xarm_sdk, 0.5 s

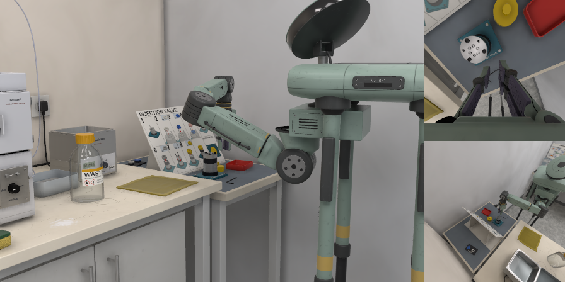R 612 -352 130, 0 0 -100, -65 -76 0, 18. Base. Camera -141 1464 477, 40 -90 -16, -91 -40 0
arm.set_servo_cartesian([611.8, -351.5, 130.1, 180.0, -0.1, -40.6])
arm.set_gripper_position(125)
base.move(0.0, 0.0, 0.0)

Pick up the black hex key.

arm.set_servo_cartesian([583.9, -314.1, 111.4, 179.8, 0.2, 17.3])
